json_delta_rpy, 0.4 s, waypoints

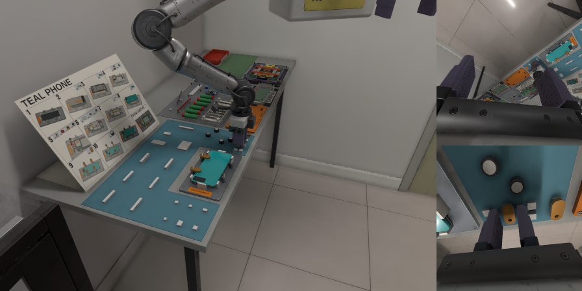R 154 -312 832, 0 0 -100, -82 57 0, 25. L 444 -66 1290, 0 0 -100, 0 -100 0, 94. Base. Camera 1007 -599 1413, -80 20 -56, 24 97 0

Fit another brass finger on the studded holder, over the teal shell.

{"right": {"position": {"x": 0.5, "y": -0.2, "z": -8.2}}, "left": {"position": {"x": 0.0, "y": 0.1, "z": 0.1}}}
